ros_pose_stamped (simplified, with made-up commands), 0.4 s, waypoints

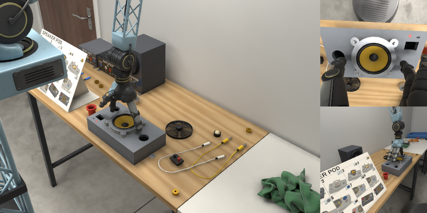R 453 37 112, -1 0 -100, -9 100 0, 152, tips 0 -90 176, 30 124 157, 0 88 179, -30 124 157. Base. Camera -166 -977 996, 51 64 -58, 78 -62 0
pose: {position: {x: 0.4532, y: 0.0367, z: 0.1123}, orientation: {x: 0.044, y: -0.999, z: -0.001, w: 0.003}}
gripper: {position: 0.1523}
thumb: {thumb_x: 0.0000, thumb_y: -0.0904, thumb_z: 0.1764}
index: {index_x: 0.0303, index_y: 0.1244, index_z: 0.1572}
middle: {middle_x: 0.0000, middle_y: 0.0882, middle_z: 0.1787}
ring: {ring_x: -0.0303, ring_y: 0.1242, ring_z: 0.1568}
base: {forward: 0.0000, left: 0.0000, turn_left: 0.000}

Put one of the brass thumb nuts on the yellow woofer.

pose: {position: {x: 0.5002, y: 0.0029, z: 0.1470}, orientation: {x: 0.047, y: -0.999, z: -0.004, w: -0.004}}
gripper: {position: 0.1262}
thumb: {thumb_x: 0.0000, thumb_y: -0.0757, thumb_z: 0.1755}
index: {index_x: 0.0303, index_y: 0.1247, index_z: 0.1569}
middle: {middle_x: 0.0000, middle_y: 0.0716, middle_z: 0.1777}
ring: {ring_x: -0.0303, ring_y: 0.1237, ring_z: 0.1573}
